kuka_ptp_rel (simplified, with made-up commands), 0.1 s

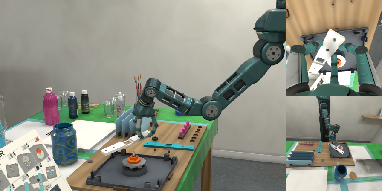R joints -25 41 80 -34 -96 -130, 584 170 142, 1 0 -100, -81 58 0, 41, tips 0 -43 152, 19 11 149, -19 11 149. Torso joints 632. Base. Camera 5 1700 753, 34 -90 -25, -94 -35 -3

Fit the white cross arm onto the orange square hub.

PTP_REL {A1 -0.18, A2 -0.46, A3 1.39, A4 1.91, A5 1.05, A6 -3.21}
GRIP(24.7)
